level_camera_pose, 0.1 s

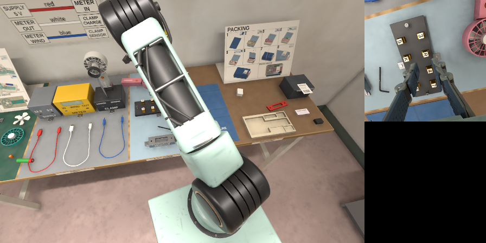R -154 639 624, 0 100 0, -18 0 98, 29. Base. Camera 755, 0 83 56, 100 0 0
R461660406500600500482500598029 B500500500

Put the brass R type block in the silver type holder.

R462665407500600501483499598029
